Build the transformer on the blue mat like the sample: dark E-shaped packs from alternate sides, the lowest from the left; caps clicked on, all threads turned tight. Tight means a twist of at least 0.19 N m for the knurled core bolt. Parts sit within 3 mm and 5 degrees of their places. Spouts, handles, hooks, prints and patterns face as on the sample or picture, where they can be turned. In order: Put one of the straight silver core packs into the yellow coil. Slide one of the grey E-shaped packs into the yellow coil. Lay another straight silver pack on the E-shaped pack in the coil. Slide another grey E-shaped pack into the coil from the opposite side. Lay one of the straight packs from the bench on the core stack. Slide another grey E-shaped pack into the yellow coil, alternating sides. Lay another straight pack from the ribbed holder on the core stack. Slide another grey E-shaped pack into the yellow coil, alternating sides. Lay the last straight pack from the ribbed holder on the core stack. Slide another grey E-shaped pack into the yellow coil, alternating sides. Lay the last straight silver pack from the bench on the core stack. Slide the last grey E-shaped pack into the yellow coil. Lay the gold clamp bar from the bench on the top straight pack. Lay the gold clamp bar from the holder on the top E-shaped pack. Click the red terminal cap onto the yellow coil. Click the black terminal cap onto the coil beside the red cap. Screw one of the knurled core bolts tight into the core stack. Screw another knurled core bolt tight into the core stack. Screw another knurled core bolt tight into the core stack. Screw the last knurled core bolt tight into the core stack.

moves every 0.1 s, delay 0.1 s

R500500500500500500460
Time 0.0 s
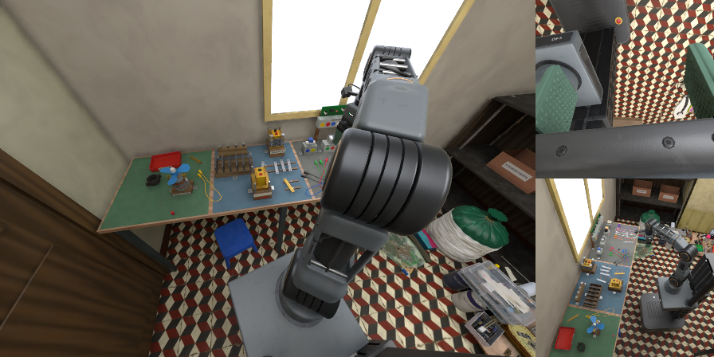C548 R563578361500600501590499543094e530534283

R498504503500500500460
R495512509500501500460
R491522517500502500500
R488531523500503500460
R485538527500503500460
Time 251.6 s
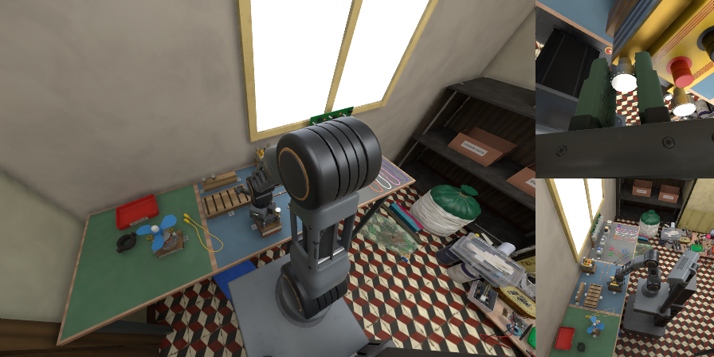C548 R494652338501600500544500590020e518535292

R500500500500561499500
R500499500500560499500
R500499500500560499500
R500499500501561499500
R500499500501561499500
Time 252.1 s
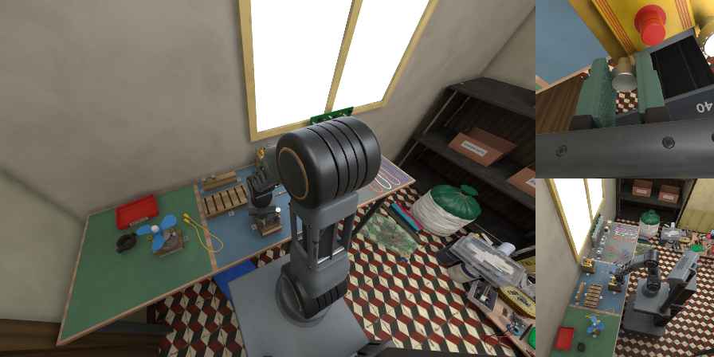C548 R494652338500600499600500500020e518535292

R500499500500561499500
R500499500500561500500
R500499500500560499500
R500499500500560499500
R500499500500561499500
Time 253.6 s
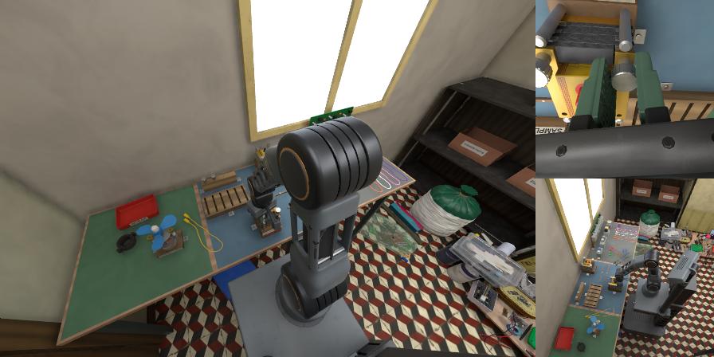C548 R494652338499600499424499435020e518535292

R500499500500474500500
R500499500500453500500
R500499500500442501500
R500500500500439501500
R500501500500439501500
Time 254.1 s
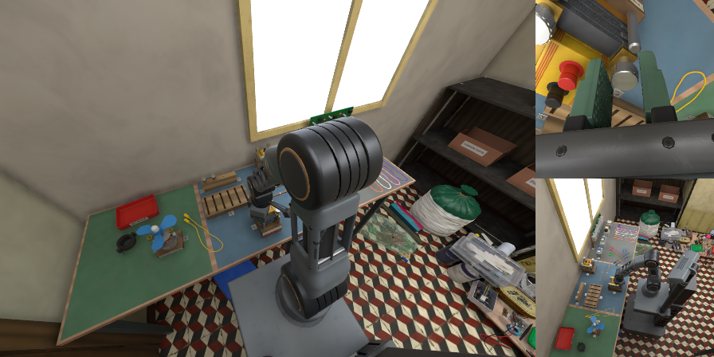C548 R494651338499600499483499401026e518535292

R500501500500439500500
R500500500500439500500
R500499500500440501500
R500500500499440501500
R500500500499439500500
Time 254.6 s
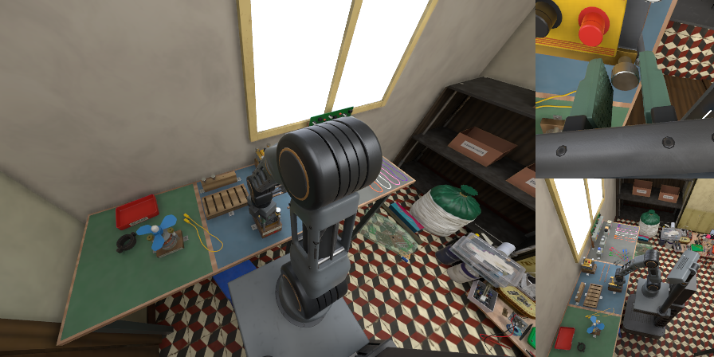C548 R494651338500600499581500441026e518535292

R500500500500439500500
R500500500500440501500
R501500500500440501500
R500500500500439501500
R500500500500439500500
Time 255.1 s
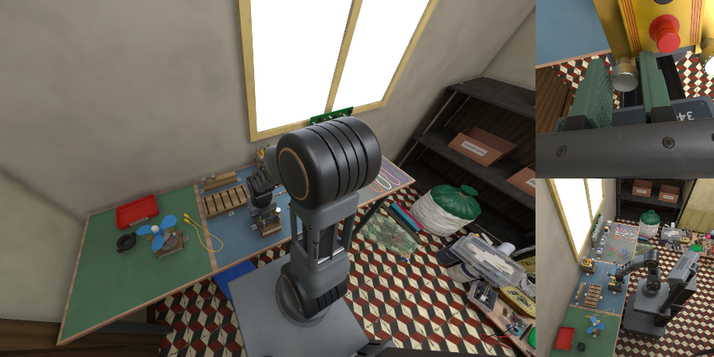C548 R494652338500600499588500547026e518535292

R500500500500440500500
R500500500500440500500
R500500500499439501500
R500500500499439501500
R500500500500440501500
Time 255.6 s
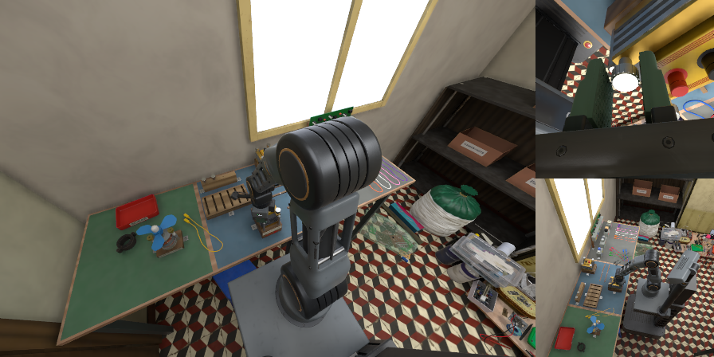C548 R494652338500600500496500600026e518535292

R500500500500440501500
R500499500500439500500
R500500500500439500500
R500500500500439501500
R500500500500440501500
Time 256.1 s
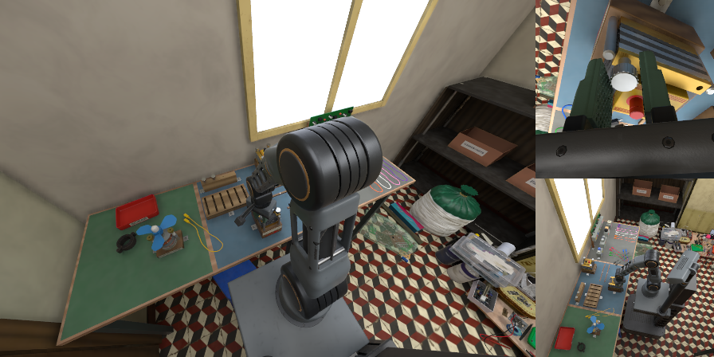C548 R494652338500600500409500541026e518535291

R500500500500444501500
R500500500500464500500
R500500500500486500500
hold
hold
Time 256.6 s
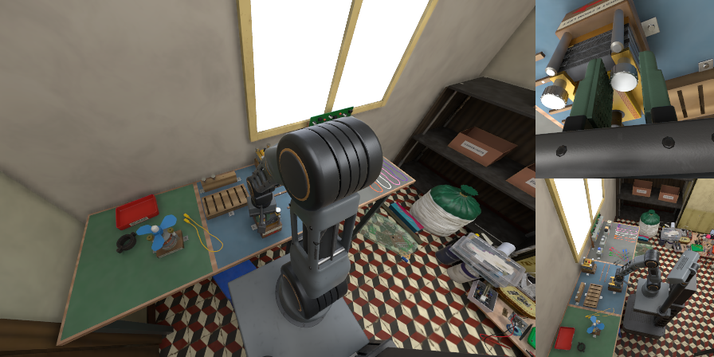C548 R494652338500600500403500477026e518535291

R500500500500502500492
R500500500500506500500
R500500500500526500500
R501500500500548500500
R501500500500558499500
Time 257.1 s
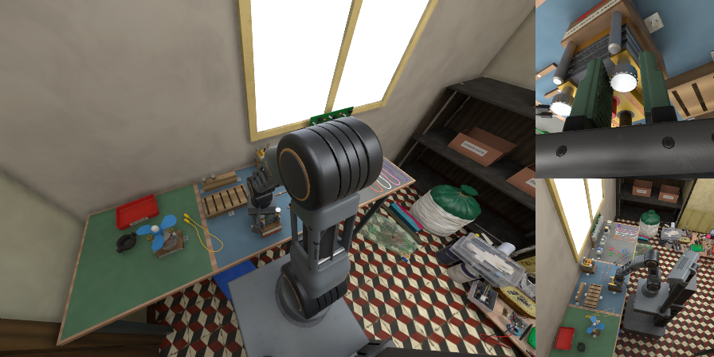C548 R494652338499600500400499503022e518535291

R500500500500560499500
R500500500500561499500
R500500500500561499500
R500500500500560499500
R500500500500560499500
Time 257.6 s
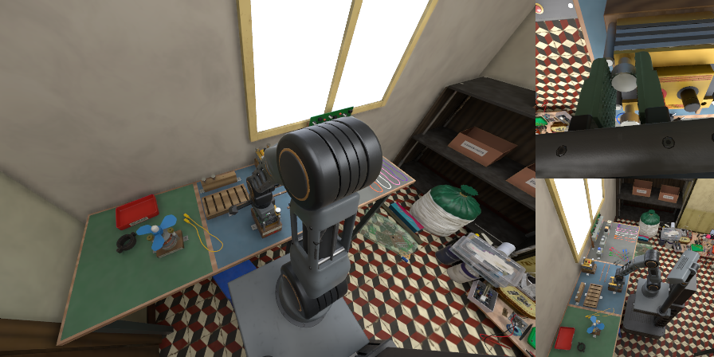C548 R494652338500600500458500591020e518535291

R500499500500561499500
R500499500500561499500
R500499500500561499500
R500499500500561500500
R500499500500560500500
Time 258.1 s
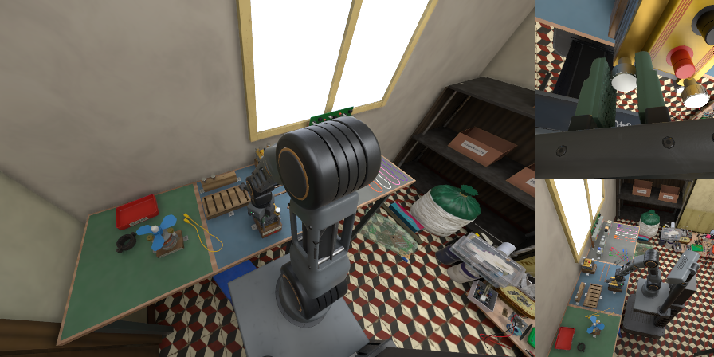C548 R494652338501600499563500578020e518535292

R500499500500560499500
R500499500500561499500
R500499500500561499500
R500499500500561499500
R500499500500561499500
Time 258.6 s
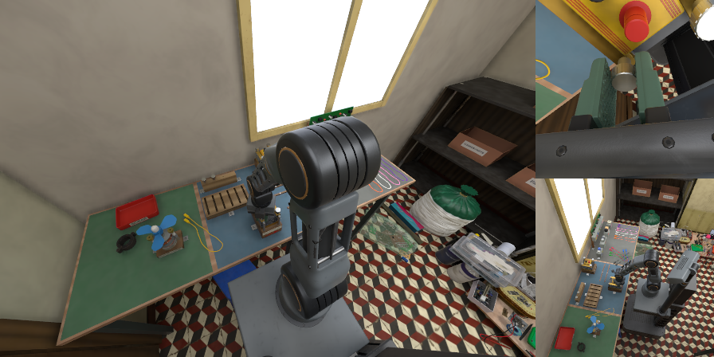C548 R494652338500600499598500478020e518535292

R500499500501560499500
R500499500501560499500
R500499500500561499500
R500499500500561500500
R500499500500560499500
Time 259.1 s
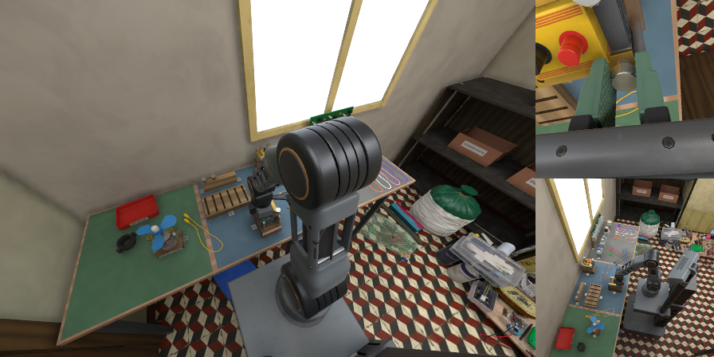C548 R494652338500600499523499403020e518535292

R500499500500560499500
R500499500500561499500
R500499500500557500500
R500499500500536500500
hold
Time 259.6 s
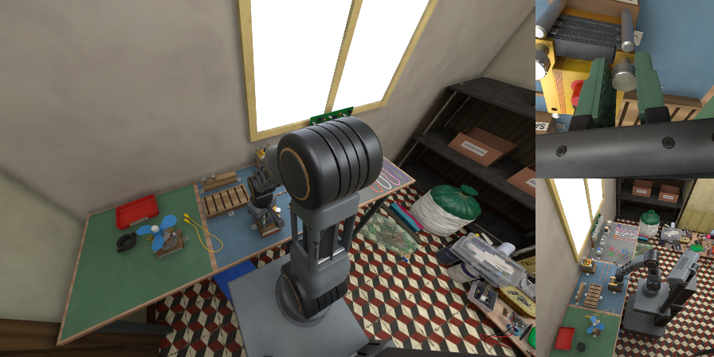C548 R494652338499600500425499434020e518535292

R500499500500502500500
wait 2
R500499500500499500506
R500499500500494500500
R500499500500474500500
R500499500500452500500
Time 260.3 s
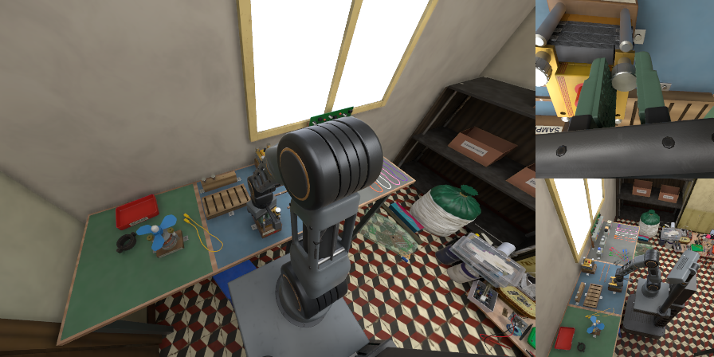C548 R494652338499600500426499433020e518535291

R500500500500442500500
R500500500500440501500
R500500500500439501500
R500500500500439501500
R500500500500439500500
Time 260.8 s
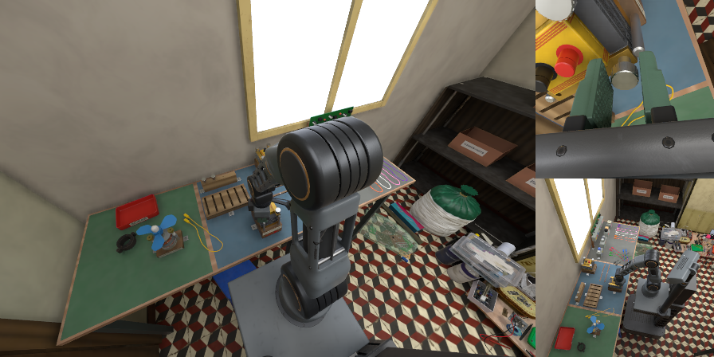C548 R494651338499600499528500404026e518535292

R500500500500440500500
R500500500500440500500
R500500500499439501500
R500500500499439501500
R500500500500440501500
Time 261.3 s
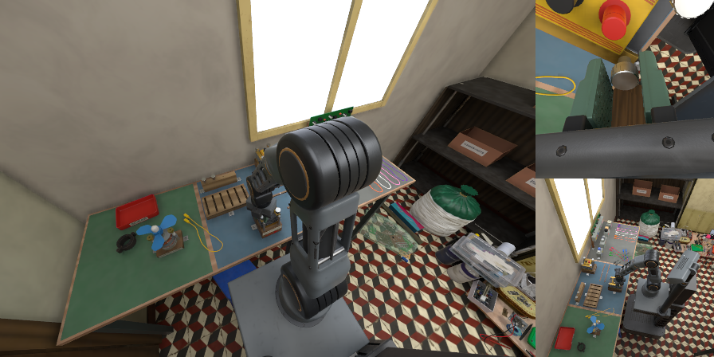C548 R494652338500600499598500482026e518535292

R500500500500440500500
R500500500500439500500
R500500500500439501500
R501500500500440501500
R500500500500440500500
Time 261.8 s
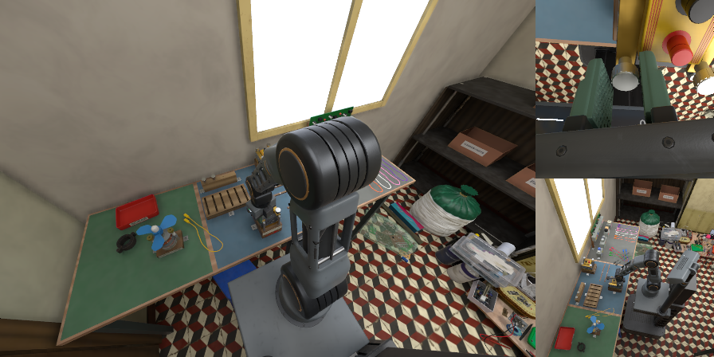C548 R494652338500600499568500573026e518535292

R500500500500439500500
R500500500500439501500
R500500500500440501500
R500500500500440500500
R500500500500439500500
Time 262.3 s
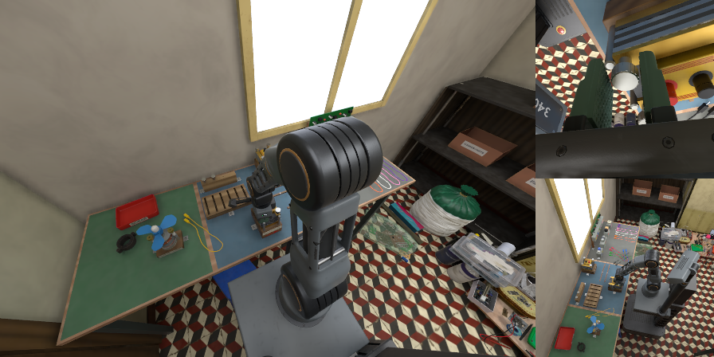C548 R494652338500600500465500593026e518535291

R500500500500439500500
R500500500500440501500
R500500500499440501500
R500500500499444500500
R500500500500464500500
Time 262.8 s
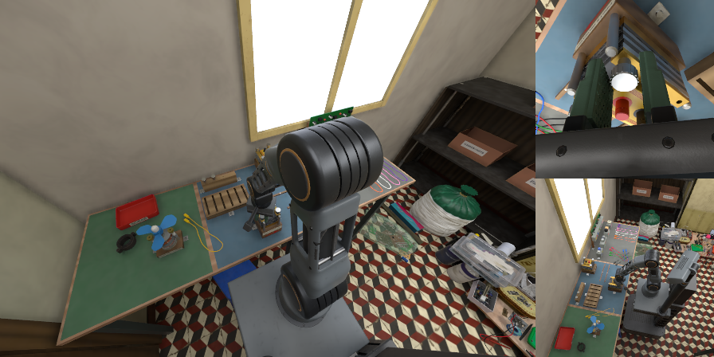C548 R494652338500600500400500499026e518535292

R500500500500486500500
hold
hold
R500499500500501500492
R500499500500506500500
